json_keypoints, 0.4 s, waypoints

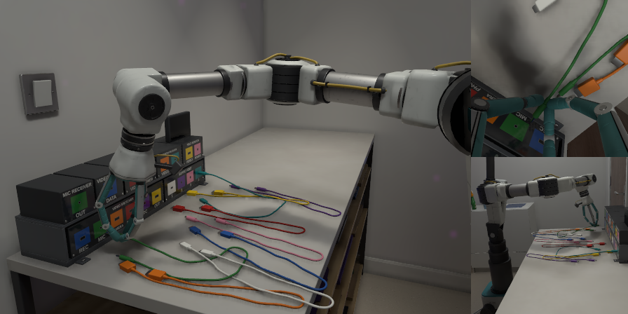R 686 -19 45, 29 -2 -96, -6 100 -3, 3, tips 0 -16 198, 2 1 198, -5 3 200. Base. Camera 199 548 393, 37 -89 -25, -93 -38 -1
{"arm": {"points": [651.7, -17.0, 160.3, 686.7, -30.6, 45.7, 685.3, -7.2, 44.9], "thumb": [0.0, -15.7, 198.2], "index": [2.4, 1.0, 197.8], "middle": [-5.5, 2.6, 199.7]}, "base": [0.0, 0.0, 0.000]}

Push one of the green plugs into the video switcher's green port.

{"arm": {"points": [662.7, -31.5, 158.0, 697.8, -43.7, 43.3, 696.7, -20.2, 42.9], "thumb": [0.0, -8.4, 196.2], "index": [-6.8, -3.5, 194.5], "middle": [6.9, -4.5, 193.7]}, "base": [-0.1, 0.0, 0.000]}
